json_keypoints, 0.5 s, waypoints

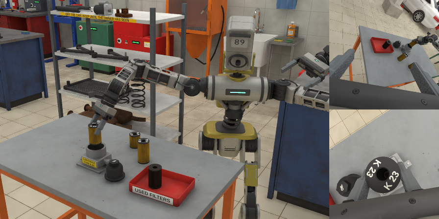R 404 -638 170, 36 -42 -83, -76 -65 0, 52. L 407 172 428, 43 -81 -41, -75 -57 34, 110. Base. Camera 1784 -239 815, -93 -6 -36, -7 100 1
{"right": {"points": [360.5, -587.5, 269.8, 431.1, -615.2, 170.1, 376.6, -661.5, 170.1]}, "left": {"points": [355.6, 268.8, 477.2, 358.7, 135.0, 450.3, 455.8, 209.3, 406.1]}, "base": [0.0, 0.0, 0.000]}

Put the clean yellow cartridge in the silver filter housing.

{"right": {"points": [361.1, -587.6, 222.5, 428.0, -618.4, 122.9, 381.0, -658.4, 122.8]}, "left": {"points": [355.6, 268.9, 477.2, 358.7, 135.1, 450.3, 455.7, 209.5, 406.0]}, "base": [0.0, 0.0, 0.001]}
